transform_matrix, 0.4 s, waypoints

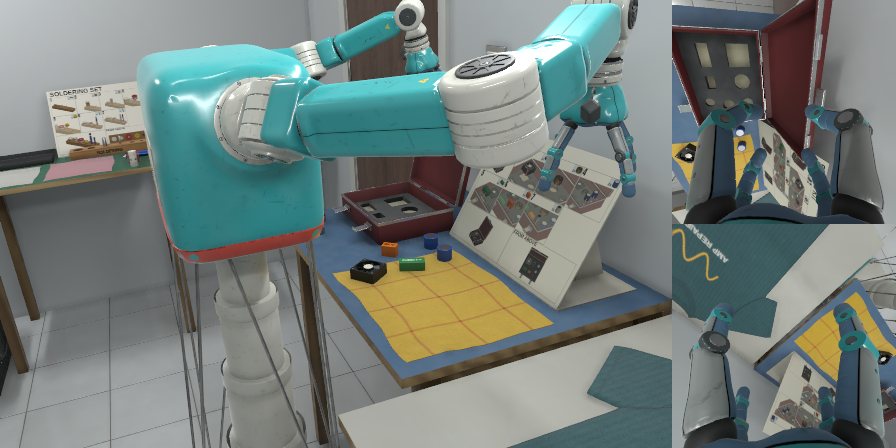R 438 -416 344, 0 0 -100, 0 100 0, 126, tips 0 -73 123, 72 0 123, 0 72 123, -72 0 123. L 583 320 327, 25 1 -97, 68 71 18, 64, tips 0 39 123, 38 0 123, 0 -39 123, -39 0 123. Base. Camera -146 -1058 620, 29 88 -37, 94 -34 -7
right matrix: -1.000 -0.001 -0.002 0.438 -0.001 1.000 -0.003 -0.416 0.002 -0.003 -1.000 0.344; gripper: 0.126; thumb: 0.000 -0.073 0.123; index: 0.072 0.000 0.123; middle: 0.000 0.072 0.123; ring: -0.072 0.000 0.123
left matrix: -0.685 0.685 0.248 0.583 0.708 0.706 0.006 0.320 -0.171 0.180 -0.969 0.327; gripper: 0.064; thumb: 0.000 0.039 0.123; index: 0.038 0.000 0.123; middle: 0.000 -0.039 0.123; ring: -0.039 0.000 0.123
base: 0.000 0.000 0.000

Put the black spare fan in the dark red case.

right matrix: -1.000 0.000 -0.001 0.438 0.000 1.000 -0.003 -0.416 0.001 -0.003 -1.000 0.344
left gripper: 0.106; thumb: 0.000 0.063 0.125; index: 0.080 0.000 0.119; middle: 0.000 -0.063 0.125; ring: -0.082 0.000 0.117
